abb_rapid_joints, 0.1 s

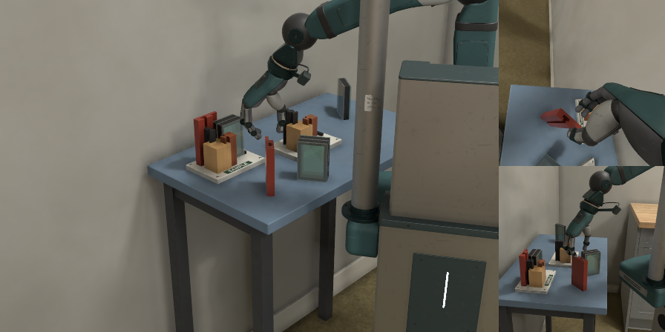R joints -87 -6 122 38 -19, 79 406 151, 19 -16 -97, -21 96 -20, 33, tips 15 23 124, 24 71 126, 6 71 125. Torso joints 491. Base. Camera -1336 50 781, 86 24 -44, 26 -96 -2
MoveAbsJ [-86.8,-6.5,121.9,38.2,-19.2], vmax, fine, tool0;
g_MoveTo 33.4;
Set_thumb [15.3,22.7,124.3];
Set_index [23.9,70.8,125.6];
Set_middle [6.3,71.3,125.2];
Set_torso [491.2];
Set_base [0.0,0.0,0.0];

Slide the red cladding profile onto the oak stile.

MoveAbsJ [-86.9,-5.2,123.4,36.1,-19.6], vmax, fine, tool0;
g_MoveTo 33.6;
Set_thumb [15.2,22.4,123.9];
Set_index [23.5,70.4,125.1];
Set_middle [6.3,71.5,124.9];
Set_base [0.2,0.0,0.0];
